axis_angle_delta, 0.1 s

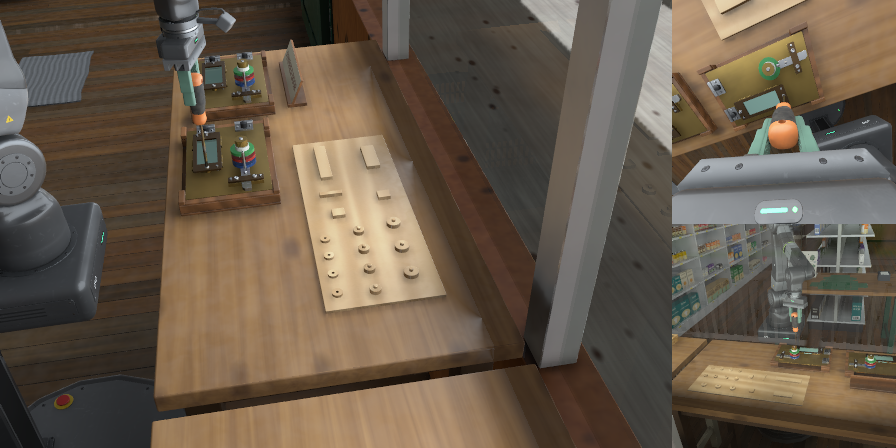R 381 165 197, 0 0 -100, -28 -96 0, 31. Base. Camera 480 -1080 815, 10 79 -61, 99 -16 -4

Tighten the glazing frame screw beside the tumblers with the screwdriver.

position: 0.0 0.0 0.0; rotation: 0.02 -0.02 1.00 1.5; gripper: 0.0
